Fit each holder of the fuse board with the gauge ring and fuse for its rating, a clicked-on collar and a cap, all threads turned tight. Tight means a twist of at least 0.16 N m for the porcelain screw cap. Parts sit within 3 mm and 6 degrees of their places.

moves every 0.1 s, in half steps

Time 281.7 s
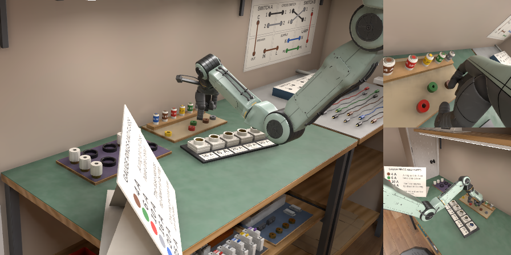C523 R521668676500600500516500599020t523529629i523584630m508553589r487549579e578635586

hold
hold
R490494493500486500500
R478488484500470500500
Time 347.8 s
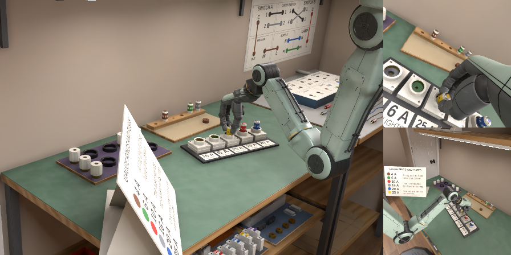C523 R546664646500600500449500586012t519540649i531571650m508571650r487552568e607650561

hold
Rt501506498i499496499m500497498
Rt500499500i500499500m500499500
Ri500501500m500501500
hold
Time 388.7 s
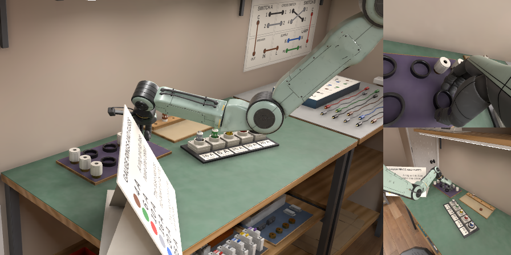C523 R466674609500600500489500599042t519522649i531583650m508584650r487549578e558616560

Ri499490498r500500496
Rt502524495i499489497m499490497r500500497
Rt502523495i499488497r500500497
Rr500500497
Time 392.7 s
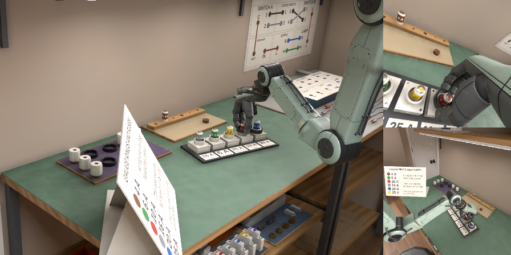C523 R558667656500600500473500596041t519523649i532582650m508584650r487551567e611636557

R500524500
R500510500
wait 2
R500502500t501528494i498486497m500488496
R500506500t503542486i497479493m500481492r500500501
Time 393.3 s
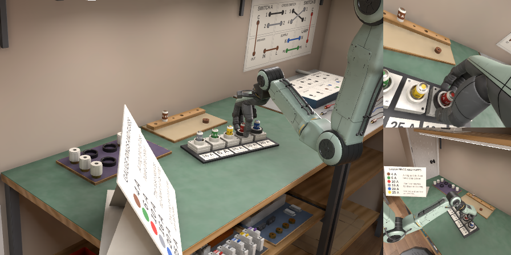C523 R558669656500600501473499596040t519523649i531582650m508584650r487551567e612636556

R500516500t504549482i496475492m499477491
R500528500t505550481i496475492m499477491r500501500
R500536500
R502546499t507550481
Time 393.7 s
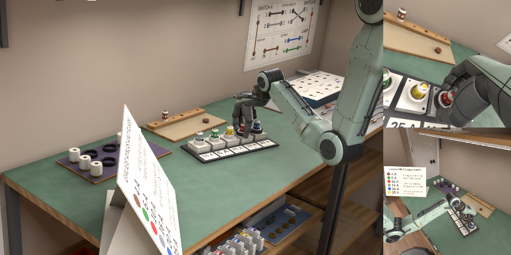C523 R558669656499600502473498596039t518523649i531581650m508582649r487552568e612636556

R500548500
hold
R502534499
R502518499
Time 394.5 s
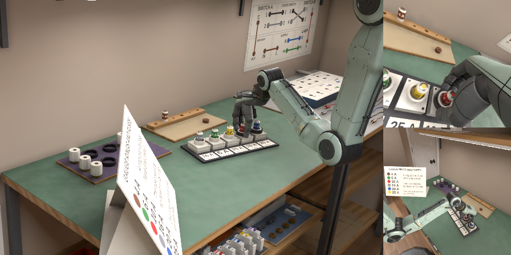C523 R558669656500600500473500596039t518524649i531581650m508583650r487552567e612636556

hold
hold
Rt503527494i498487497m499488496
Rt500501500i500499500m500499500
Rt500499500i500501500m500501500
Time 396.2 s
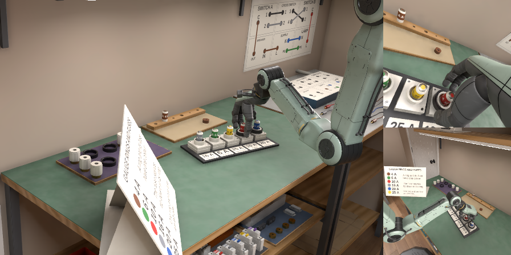C523 R558668656500600500473500596056t520518649i531594650m508593649r487549579e612636556

R500480500
R499472498
R496472498
R481468494500498500500
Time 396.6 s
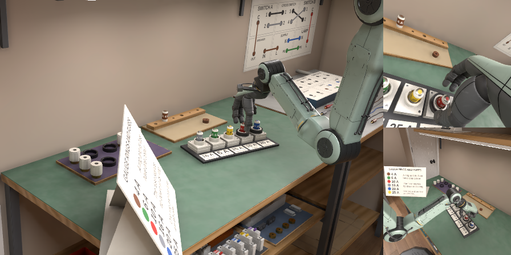C523 R557662655500600501473499596056t520519649i531594650m508593649r487549580e611636558

R457458485500494500500
R432458475500492500500
R413470470499492498500
R405484466497490500500
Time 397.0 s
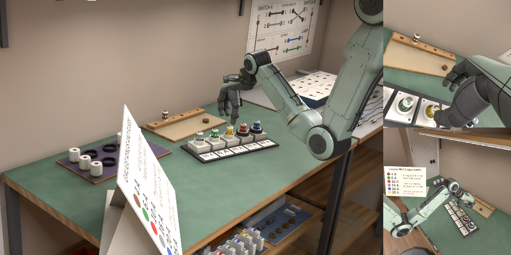C523 R541654650501600501467500594056t520519649i531594650m508593649r487549580e605634562

R403492467498488501500
R405496466500488503500
R405500466501490502500
R405500466500490500500
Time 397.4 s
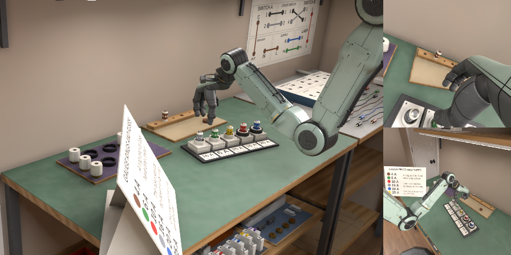C523 R519654642500600501459500591056t520519649i531594650m508593649r487549580e597633565

R403500467498488501500
R403500467498488501500
R405500466500490503500
R405498466501490502500
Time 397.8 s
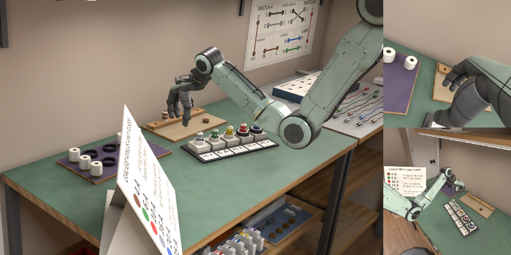C523 R498654634500600500452500588056t520519649i531594650m508593649r487549580e585629567

R405498466501490502500
R403500467500488503500
R403500467498488501500
R405500466498490501500
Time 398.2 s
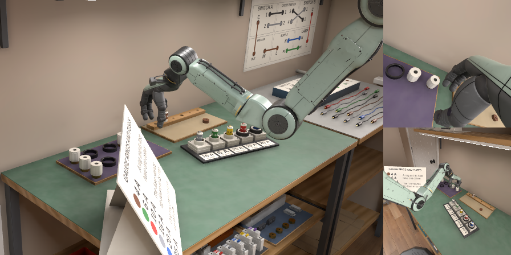C523 R476653627501600500444500583056t520519649i531594650m508593649r487549580e572623569

R405500466501490502500
R406504467501490502500
R409508468500490503500
R414518471500490503500
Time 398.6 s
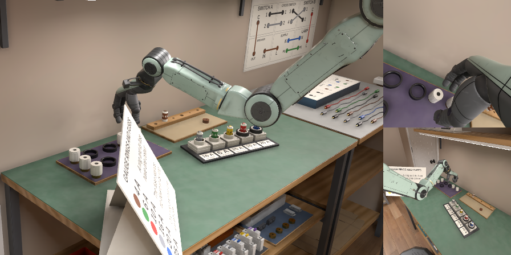C523 R455655619501600500438500579056t520519649i531594650m508593649r487549580e558615569

R421530474500490503500
R440536479500492503500
R467536489
R488528497
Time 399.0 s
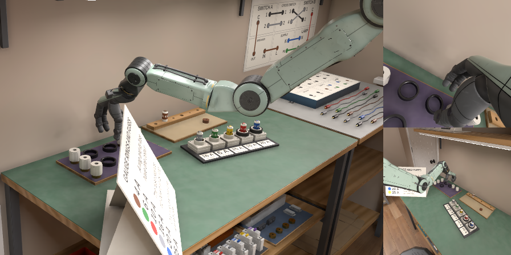C523 R444662615501600500435501576056t520519649i531594650m508593649r487549580e549607569

hold
hold
hold
hold
hold
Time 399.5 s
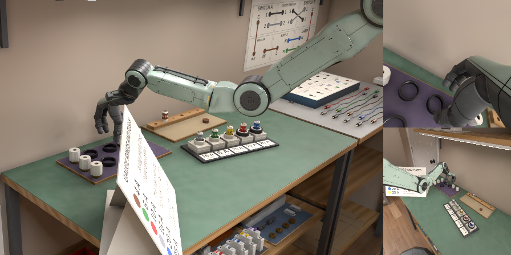C523 R444663615500600500435500576056t520519649i531594650m508593649r487549580e550607569

R501516502
R502532503
R501542502
R500544500
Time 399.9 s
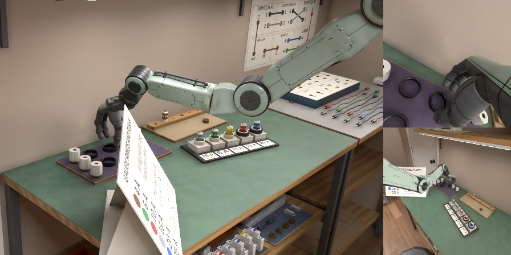C523 R444669615500600500435500576056t520519649i531594650m508593649r487549580e549607569

R500534500
R500522500
R500510500
hold
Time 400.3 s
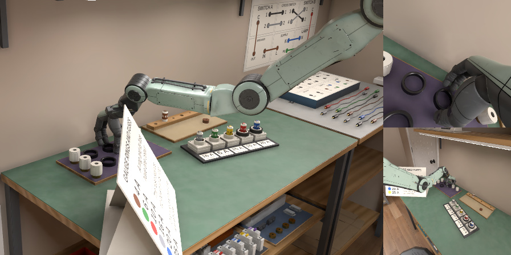C523 R444674615500600500435500576056t520518649i531594650m508593649r487549580e549607569

Rt500501500
hold
Rt500502500i499498500m500499501
Rt500505500i499495500m500496501
Rt500505500i500495500m500495500
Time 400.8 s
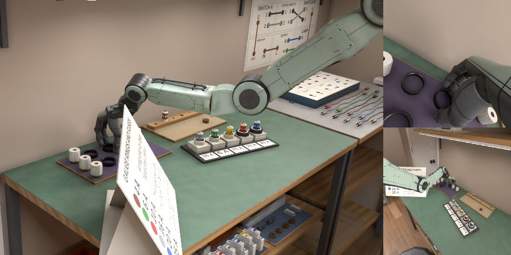C523 R444674615500600500435500576051t520521649i530590650m508591650r487549580e549607569

Rt500505500i500495500m500494500
Rt500505500i500495500m500494500
Rt500505500i500495500m500495500
Rt500501500i500495500m500499500
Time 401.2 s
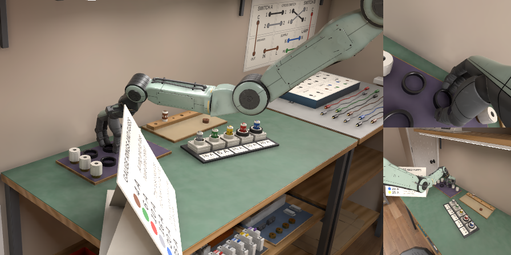C523 R444674615500600500435500576044t520522649i531585650m508586650r487549580e549607569

Rt500505499i500498499m500498499
Rt501513498i499495499m500494498r500500497
Rt502522496i499492498m500491497r500500496
Rt502523495i499491498m500490497
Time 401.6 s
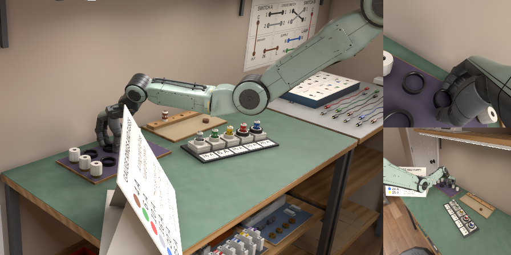C523 R444674615500600500435500576042t520524649i531584650m508585650r487549577e549607569

Rt502523495i499490498m499489497r500500497
Rr500500497
Rr500500497
Rr500500497
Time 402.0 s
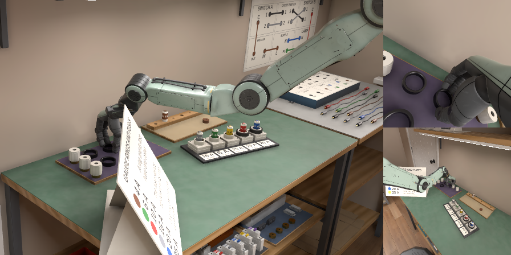C523 R444674615500600500435500576041t520525649i531584650m508585650r487549573e549607569

Ri499489498r500501497
R500500500
R502484499r500501497
R502460499
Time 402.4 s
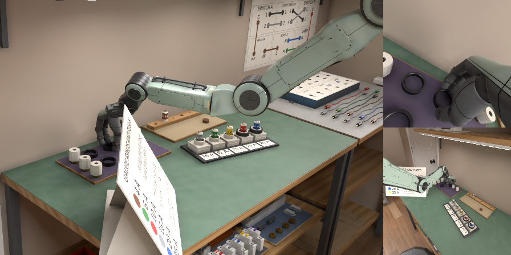C523 R444672615500600500435500576041t520525649i531584650m508585650r487550570e549607569

R500428500
R505410504r500501498
R531422512
R561446519
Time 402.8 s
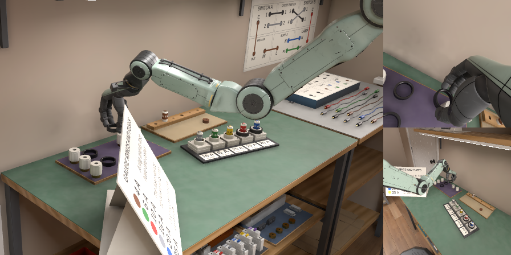C523 R449655617499600500435499576041t520525649i531584650m508585650r487551567e552610569

R583472526
R597490530
R603500531
R603502531
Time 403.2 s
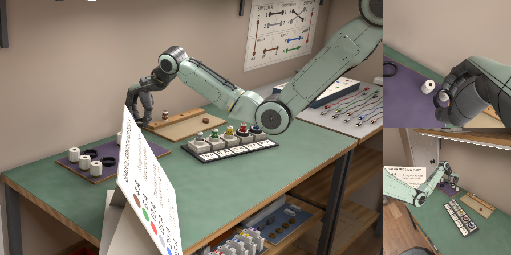C523 R470653623499600500435499576041t520525649i531584650m508585650r487551567e567620569

R603502531500500497500
R601502533
R604502533
R603502531
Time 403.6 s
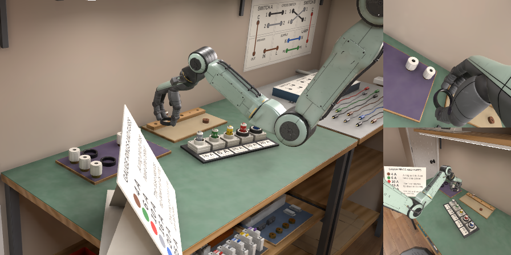C523 R493653630499600501435499576041t520525649i531584650m508585650r487551567e582628568

R603502531
R601500533
R601500533
R600502531
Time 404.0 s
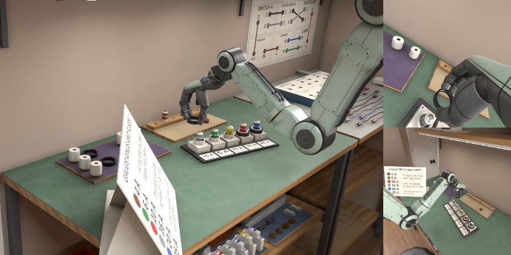C523 R515653637499600500434499576041t520525649i531584650m508585650r487551567e595632566

R600502531
R600500531
R600504531
R593508528
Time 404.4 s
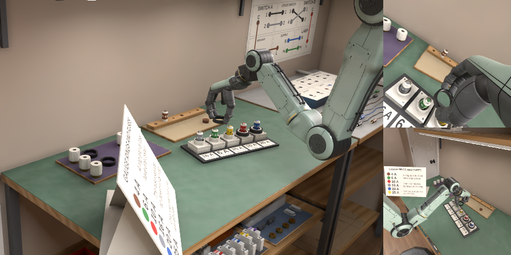C523 R537653644499600500434499576041t520525649i531584650m508585650r487551567e605634562

R567514520
R538522512
R516516505
hold
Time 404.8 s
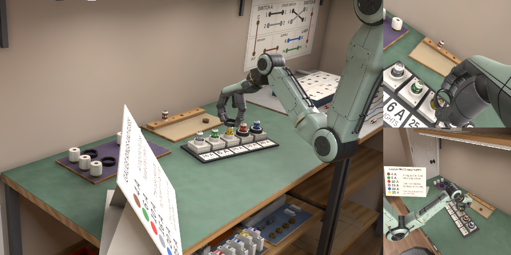C523 R545656646499600500435499576041t520525649i531584650m508585650r487551567e609635560

hold
R498516501
R497534500
R497544500
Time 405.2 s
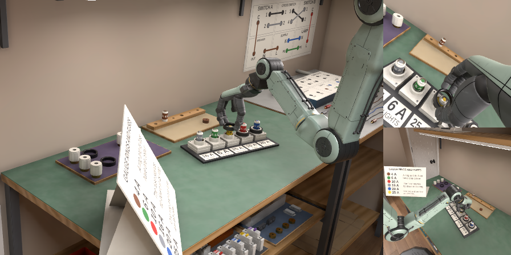C523 R545661647500600500435500576041t520525649i531584650m508585650r487551567e610635559

R497546500
R499538498
R502524499
R500510500
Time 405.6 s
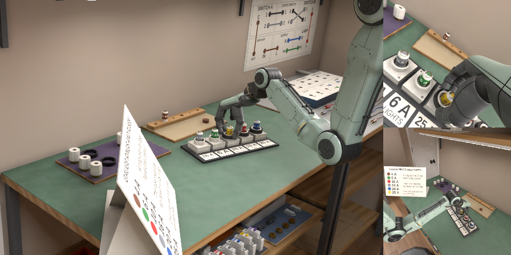C523 R545668647500600500435500576041t520525649i531584650m508585650r487551567e611636557

hold
R500502500
hold
Rt501527493i498486496m500487496
R500504500t503541486i497479493m500480492r500500501
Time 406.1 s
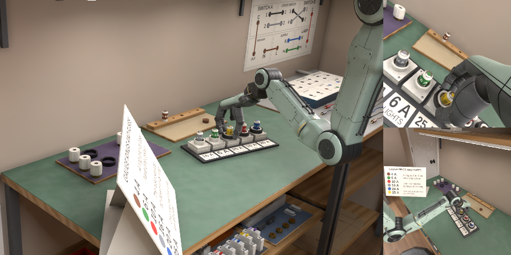C523 R545669647500600500435499576040t519525649i531584650m508585650r487551567e611636556

R500508500t505548482i497475492m500476491
R500516500t506549481i497475492r500501500
R500528500m499476491
R500538500t507549481
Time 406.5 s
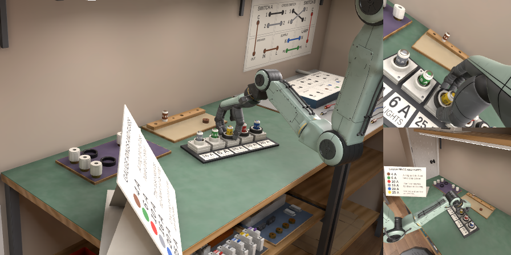C523 R545669647499600501435499576039t518525649i531583649m509584649r487552568e612636556

R500546500
R500548500
hold
R502534499
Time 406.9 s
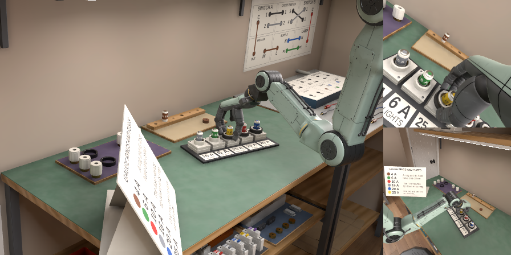C523 R544669647498600502435497576039t518524649i531582649m508583649r487552567e612636556

R502518499
R502504499
R502492499
R502490499
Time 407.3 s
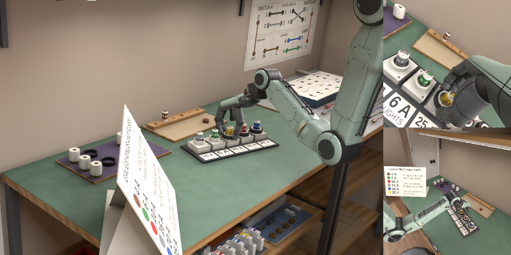C523 R545669647500600500435500576039t518525649i531582649m508584650r487552567e612636556

hold
R500492500
hold
Rt504538488i497482495m499481493
Rt501514498i499494499m500493498
Rt501500500i500501500m500501500
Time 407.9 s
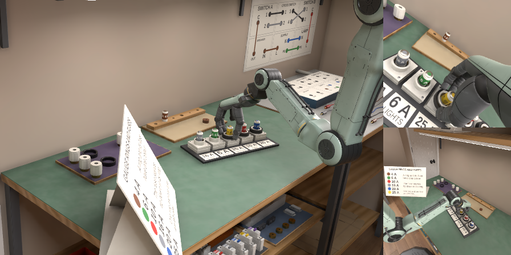C523 R545669647500600500435499576040t518524649i531583650m508584650r487552567e612636556

Rt500499500
Ri500501500m500501500
Ri500501500
Rt500498500i500503500m500503500
